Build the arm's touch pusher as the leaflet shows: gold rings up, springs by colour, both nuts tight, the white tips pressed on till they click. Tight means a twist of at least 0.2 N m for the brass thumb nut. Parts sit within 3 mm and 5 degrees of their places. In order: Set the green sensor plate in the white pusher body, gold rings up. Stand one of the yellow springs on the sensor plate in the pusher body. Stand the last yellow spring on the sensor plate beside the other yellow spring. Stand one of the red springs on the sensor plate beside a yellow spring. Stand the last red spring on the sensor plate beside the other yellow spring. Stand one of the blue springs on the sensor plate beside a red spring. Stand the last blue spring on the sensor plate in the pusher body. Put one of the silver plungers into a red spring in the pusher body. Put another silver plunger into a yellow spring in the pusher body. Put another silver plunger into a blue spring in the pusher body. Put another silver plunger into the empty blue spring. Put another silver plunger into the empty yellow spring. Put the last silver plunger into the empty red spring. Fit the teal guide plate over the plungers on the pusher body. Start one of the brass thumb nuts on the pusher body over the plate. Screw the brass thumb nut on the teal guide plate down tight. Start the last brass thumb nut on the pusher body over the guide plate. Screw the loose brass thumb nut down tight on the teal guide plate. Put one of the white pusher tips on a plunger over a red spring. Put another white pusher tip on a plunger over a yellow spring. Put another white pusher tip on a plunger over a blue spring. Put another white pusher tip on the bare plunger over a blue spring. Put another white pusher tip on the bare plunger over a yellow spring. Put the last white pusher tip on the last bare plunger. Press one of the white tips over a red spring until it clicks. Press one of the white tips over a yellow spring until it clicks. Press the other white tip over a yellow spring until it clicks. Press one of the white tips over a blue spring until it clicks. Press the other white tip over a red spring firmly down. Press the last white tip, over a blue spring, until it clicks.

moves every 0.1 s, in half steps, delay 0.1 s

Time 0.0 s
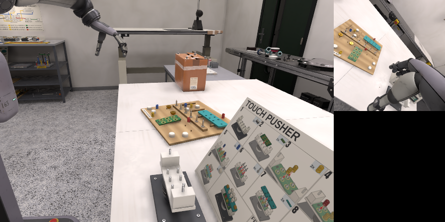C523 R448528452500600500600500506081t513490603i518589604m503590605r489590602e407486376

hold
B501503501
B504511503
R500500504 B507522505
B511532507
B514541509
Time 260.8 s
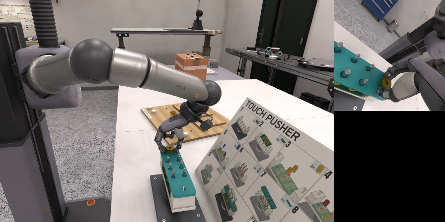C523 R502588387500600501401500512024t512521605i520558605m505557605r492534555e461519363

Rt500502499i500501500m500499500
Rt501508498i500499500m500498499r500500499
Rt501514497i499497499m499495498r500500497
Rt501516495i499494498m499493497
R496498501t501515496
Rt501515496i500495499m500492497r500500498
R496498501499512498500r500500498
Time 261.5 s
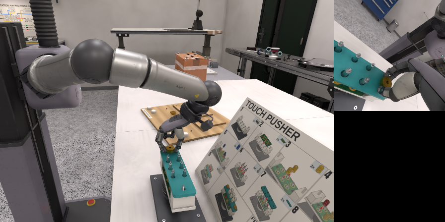C523 R503588387500600501401500512020t513523604i519555604m505556605r492534553e462519363

R496498501500534500500r500500498
R496500501500564500500r500500498
R496500501500592500500
R496498501500612500500r500500498e447520440
R498498501500620500500
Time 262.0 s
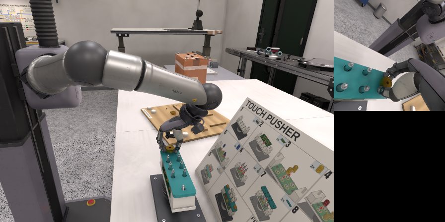C523 R502588387501600500414501552020t512523604i520555605m505556605r492534550e456521356

R498498501500622500500
R498498501502622499500r500501499
R498500501502622499500
R498500501502622499500
R499500504502622499500e401634454
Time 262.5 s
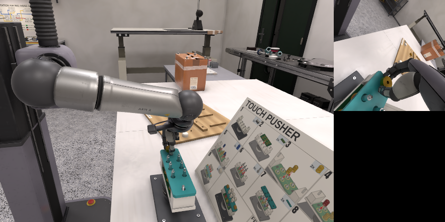C523 R502588387500600499492501600020t512525604i520556605m505558605r492535548e435532341

R501500504502622499500t503511496i499493498m500488496r500501499
R502500499502624499500
R502500499500624500500
R499498498499624498500e458544502
R499498498499624498500
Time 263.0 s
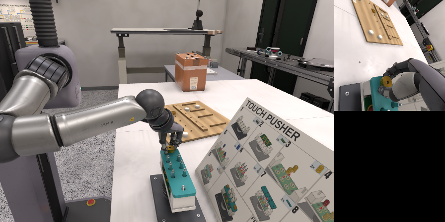C523 R502588387499600500576500565020t513524604i520555605m506557605r492536547e420554337

R499498498499624498500
R499498498499624498500
R499498498497624499500
R499498498498624501500
R499498496498624501500e609356538
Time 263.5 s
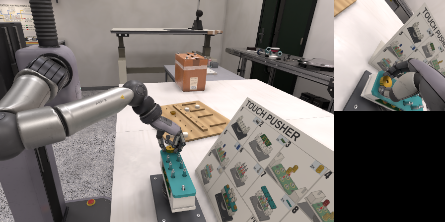C523 R502588388500600501597501475019t511524604i521556605m506557605r492536547e429542338

R498498494497624499500
R498498494496624499500t506513497r499501500
R499498498496624499500t507514497m499492498
R501498504498614501500t508513497m499497499
R504498505498594501500t509514496i498493498
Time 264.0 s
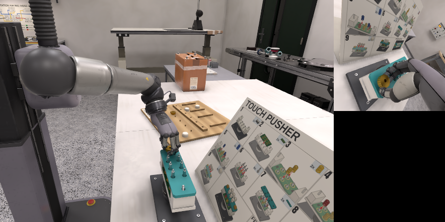C523 R501588386500600501536501407016t508524604i520555605m505550603r491536547e451518353

R506498504499566498500m500501500
R507496502499536498500t511513496
Rm500499500
Rt513513497
Rt513512497m500498499
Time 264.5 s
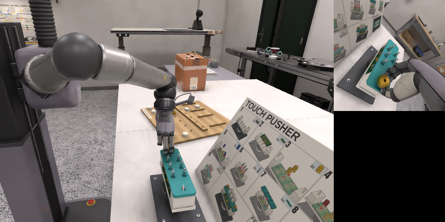C523 R501588387500600501499501400015t507526603i520555605m505551603r491536547e456516358

hold
Rt507506499i499496499m500499500
Rt500500499i500499500m500500501
Rt500499500i500502500m500502500
Rt501497500i500503500m500503500
Rt502497500i500504500m500505500
Rt504494501i500505501m500507501r500499502
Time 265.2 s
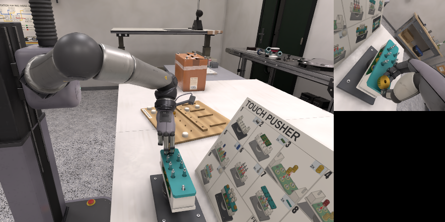C523 R502588387500600501498501400020t505523603i520558605m505553604r491536547e456516358

Rt507494501i500502500m500508501r500499504
Rt508495501i500501500m500505501r500499504
Rt504498501r501499505
Rt501500500i500501500r501499504
Rr500499504
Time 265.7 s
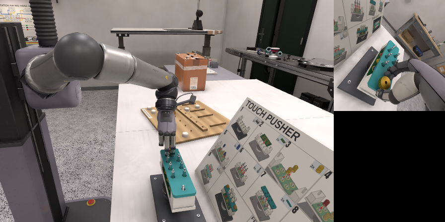C523 R502588387501600501499501400032t513516605i520561605m505561605r491535552e456516358

hold
R499500503500488500500e495508491
R499500503500466500500
R498498501500438500500
R498498501500412500500
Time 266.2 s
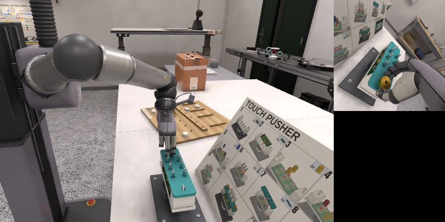C523 R502588387500600501511501401032t513517604i520561605m505561605r491534555e453517355

R498498501500396500500e428542432
R498498501499388498500
R498498501499386498500
R499500503499384498500
R499500504497384499500
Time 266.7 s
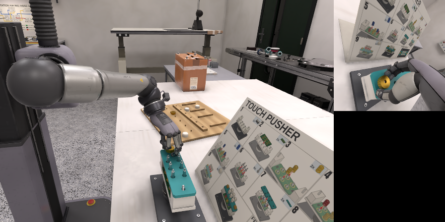C523 R502588387500600501580501440032t513517604i520561605m505561605r491534555e434534340

R499500504497384499500e404644481
R501500502497384499500
R500500500499384498500
R500498500499394498500
R500498500501410497500
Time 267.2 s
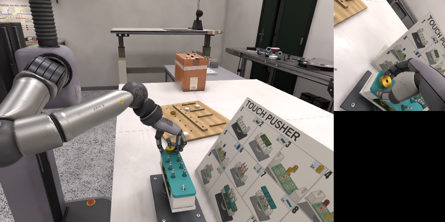C523 R502588387499600500597501526032t513517604i520561605m505561605r491534555e419556338

R500498500499438498500
R501498502499466498500
hold
hold
hold
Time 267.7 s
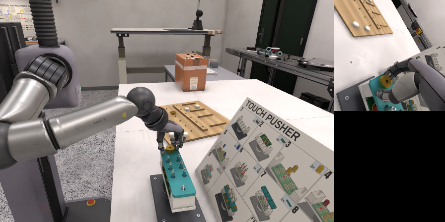C523 R502588387501600500581499558032t513517604i520561605m505561605r491534555e419555338

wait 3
R499500503
hold
hold
R501500502t500505500i500493500m500496500
R501500504i500491500
Ri500496500m500496500
R501500504t500504500i500502500m500496500
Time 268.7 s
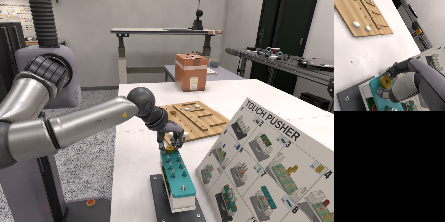C523 R502588387501600500581499558024t513521604i520556605m505558605r491534555e420555338

Rm500496500
Rt500501500i500499500m501500500
Rt501513496i499491498m500494497r500500499
Rt503526490i498485496m499488495r500500497
Rt504534484i498483494m499484492
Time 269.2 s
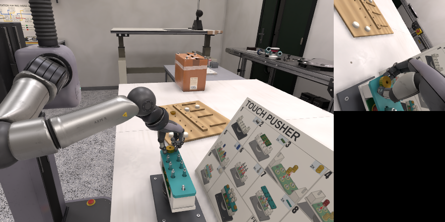C523 R502588387500600500581499558020t513523604i520555605m505556605r491534554e420555338

R501498502500504500500t504529487i498485495m499486494
R501498502500526500500t503525490i498487496m500488495r500500498
R501498504500552500500t503523492i498488497m500488496r500500498e496508501
R501500502500586500500t504526490i498486496m500487495r500500498
R501500502500606500500t507530487i498485495m499484493r500500498
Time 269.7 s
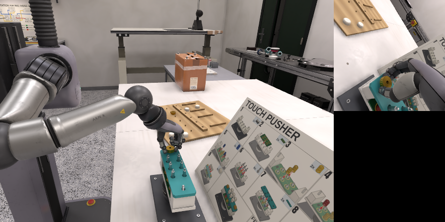C523 R502588388500600500594500534019t508524604i521554605m506556605r491534551e419555338

R500500500500606500500t510532485i497485494m499483492r500501498
R500498500502588499500t512530486r500501498
R502498499499554498500t512528488i496487495m500484493r500501498
R500498500499526498500t514527488m499484493
Rt515527489i497488496r500501499
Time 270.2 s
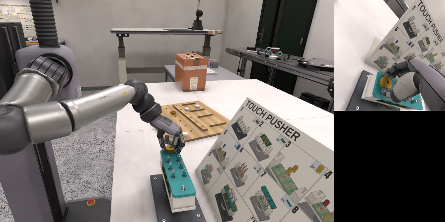C523 R502588388501600500598499478018t506525603i520553605m506556605r491535548e426546338

R500498500t514526489i497488496m498486494r500501499
Rt513525490
Rt510519494i498491497m499490496
Rt502507498i500497499m500497499
Rt498500500i500501500m501501500
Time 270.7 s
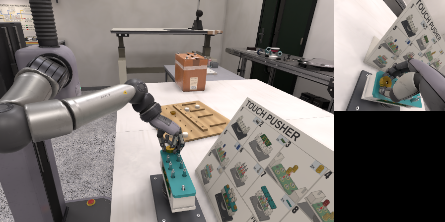C523 R502588388501600500597499477019t509523604i521554605m505556605r491536547e427546338

Rt498498500i500502500m501502500
Rt499498500i500503500m501503500
R498500501501500502500t500497500i500504500m500504500
Rt502494500i499506500m500505500r500499504
Rt504495500i499504500m499502500
Rt504497500r500499504
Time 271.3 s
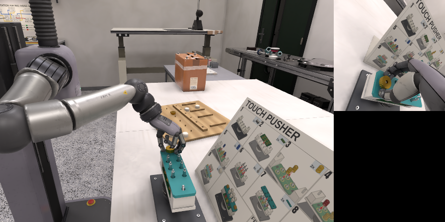C523 R502588387500600500597500477031t509518604i520561605m506561605r491535549e427546338

Rr500499504
Rt501501500r500499504
hold
R501498502500496500500r500500502
R501498502500476500500
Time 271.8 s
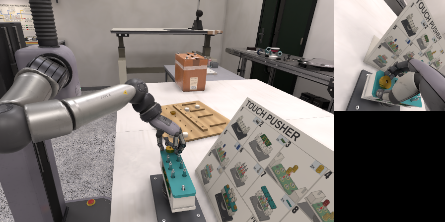C523 R502588387500600500597500477032t512517604i520562605m505562605r491534555e426546338

R501498502500448500500
R499500503500416500500
R499500503499394498500e461554503
R501500502499396498500
R503498501501414497500
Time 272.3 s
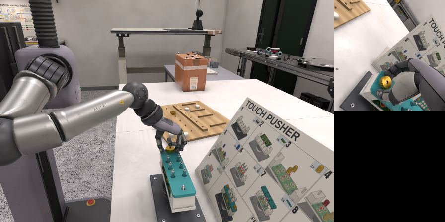C523 R502588388500600500595500530032t512517604i520562605m505561605r491534555e419555338

R503498501501446497500
hold
hold
hold
hold
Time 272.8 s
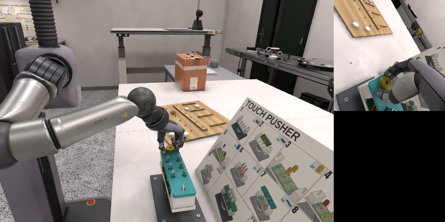C523 R503588388501600501581499558032t512517604i520562605m505561605r491534555e420555338

R499500503498500501500t501504500i500492500m500495500
Ri500490500
R498500501t500504500i500495500m500495500
Rt500503500i500498500m500495500
Rt500504499i499496499m500498499
Rt502517495i498489497m500492497r500500498
Rt503529488i498483493m500486493
Rt504532485i497481492m499484492r500500498
Rt503532485i497480492m499483492r500500498
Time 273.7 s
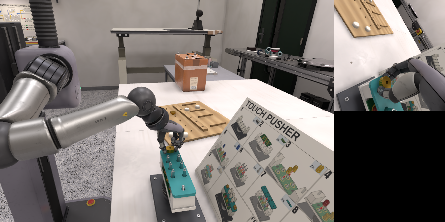C523 R502588388500600500581499558018t513523604i519554605m505555604r491534553e420555338

Rt503532486r500500498
R500498500r500500498
Rr500500498
hold
Rt503530486i496483493m499484493r500501498
Rt503529488i496483494m499485494r500501498
Rt503528488i497483494r500501498
R500498500500514500500r500501498
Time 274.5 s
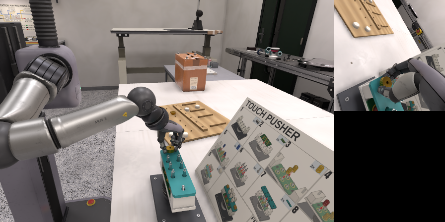C523 R502588388500600500581499558019t513524604i519554606m504555605r491535549e420555338

R500498500500538500500t502527489
R498498501500568500500t502526490i497484494m500487494
R498500501500598500500t502522492i497486495m501489495e511490500
R500498500500608500500t505523492i497486495m500487495
R501498497500600500500t508521492
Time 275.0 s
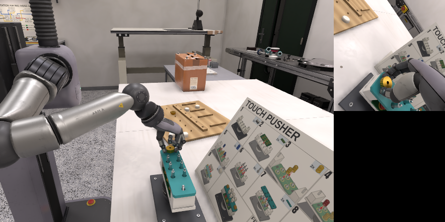C523 R502588388500600501600500509017t506525603i521552605m506557605r491536547e421553338

R501498496499572498500t512521493m499485494
R499498496499540498500
Rt516520494i497489496m500486494
Rt516519494m500490496
R497498503498502501500i497488496m499491496
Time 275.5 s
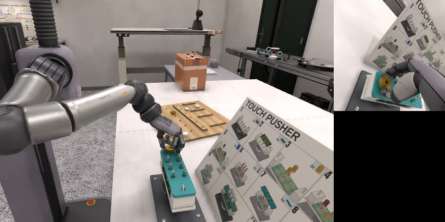C523 R503588387501600501597499477017t506524603i522553606m506554605r491536547e426546338

Rt515518494
Rt516517495m499492497
Rt508509498i498494498m500496498
Rt499500500i500499500m501500500
Rt499499500i500501500m501501500
Rt501497500i500502500m500502500
Rt501496500i500504500m500503500
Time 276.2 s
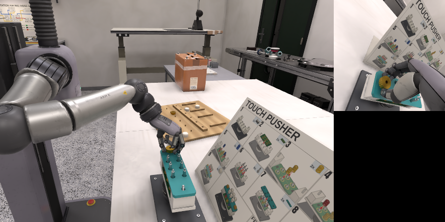C523 R502588387501600500597499477020t505523603i522555606m505556605r491536547e426546338

Rt503493500i500508499m500506500r500499502
Rt504495501i498507499m500507500r500499504
Rt505498501i498504500m500503500r500499504
Rt504500501i498500500r500499505
Rr500499504
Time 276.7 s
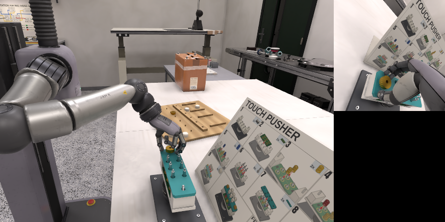C523 R502588387501600500597499477034t510517604i521563605m505563605r491535551e426546338

Rt502500500m500499500
Rr500500502
R500498500500488500500t501500500
R501498502500464500500
R499500503500432500500
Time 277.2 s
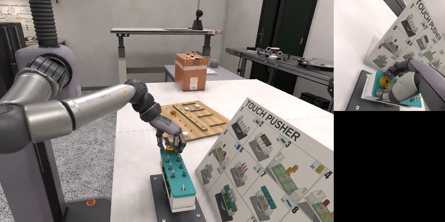C523 R502588387500600500598500481032t512517604i520562605m505562605r491534555e425548337

R498500501500400500500
R500498500500392500500
R502498499499402498500e488518502
R503498501499430498500
R501498502501462497500
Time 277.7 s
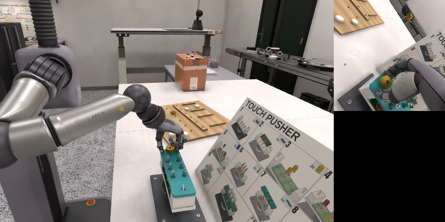C523 R502588387500600500587500549032t512517604i520562605m505562605r491534555e419555338

hold
hold
hold
hold
Rt500505500i500492500m500495500
R501500502498500501500i500490500
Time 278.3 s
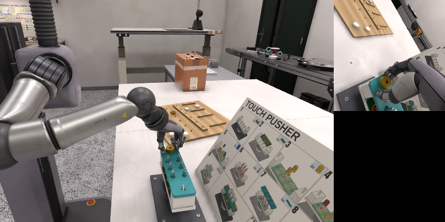C523 R502588387501600501581499558030t513518604i520560605m505561605r491534555e419556338

Rt500505500i500495500m500495500
Rt500504500i500501500m500495500
Rt500499500i500501500m500495500
Rt501512497i499491498m500495498r500500499
Rt502525491i498485496m500489495r500500497
Rt503527489i498485495m500488494
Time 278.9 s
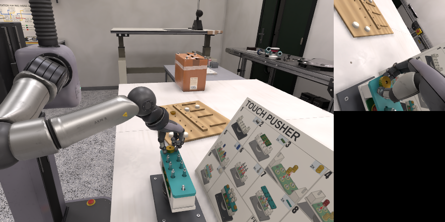C523 R502588387500600500581499558020t513523604i520555605m505555605r491534554e420555338

Rt502524491i498487496
Rm499489495r500500498
Rt502524491i498486495m499488495r500500498
Rt502525490r500500498
Rr500500498
hold
Rt502526489i497485495m499487494r500501498
hold
R501498502500514500500t502527489r500501498
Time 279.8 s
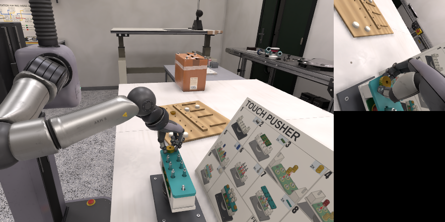C523 R502588387500600500581499558019t513524604i520555605m505555605r491535549e420555338

R501498502500538500500i498484494
R499500503500568500500t501524490i498486495m500489495r500501499
R501500502500598500500t502522492i498488496m501490496r500501499
R501498502500608500500t504521493
R502498499500598500500t508521492i497488496m500488495
